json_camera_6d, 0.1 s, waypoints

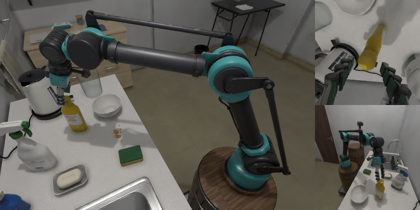R -376 -37 720, -33 53 78, 1 83 -56, 57. Camera 697, -1 -72 -70
{"arm": {"position": [-0.376, -0.037, 0.720], "rotation": [0.944, 0.174, 0.281, 0.013, 0.831, -0.556], "gripper": 0.057}}

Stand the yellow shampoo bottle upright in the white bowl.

{"arm": {"position": [-0.380, -0.029, 0.731], "rotation": [0.943, 0.169, 0.287, 0.020, 0.831, -0.557], "gripper": 0.057}}
